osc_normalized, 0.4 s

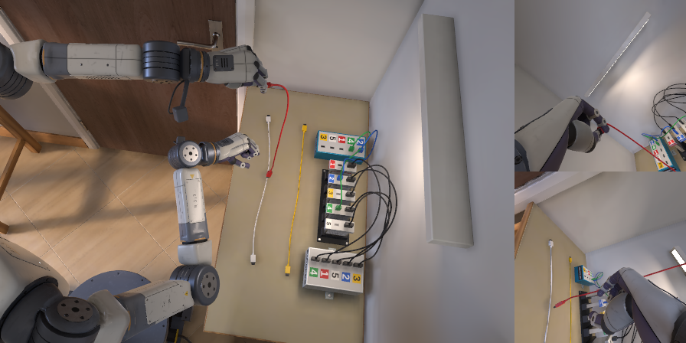R 646 -268 973, 16 -59 -79, 93 -17 32, 17, tips 15 24 124, 15 69 125, 6 43 74, -10 40 66, -21 39 60. L 671 -270 1295, 48 -37 -79, -35 75 -56, 0, tips 5 -48 120, 23 -48 123, 7 -45 62, -10 -43 56, -22 -42 51. Base. Camera 205 -489 2000, 37 17 -91, 49 -87 4

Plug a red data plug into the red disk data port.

[0.180, -0.059, -0.270, -0.098, 0.209, 0.289, 0.63, 0.000, 0.000, 0.000, 0.000, 0.000, 0.000, 0.000, 0.000, 0.000, 0.000, 0.000, 0.000, 0.000, 0.000, 0.000, -0.009, -0.020, -0.104, 0.062, -0.101, -0.070, 1.00, 0.000, 0.000, 0.000, 0.000, 0.000, 0.000, 0.000, 0.000, 0.000, 0.000, 0.000, 0.000, 0.000, 0.000, 0.000, 0.000, 0.000, 0.000]
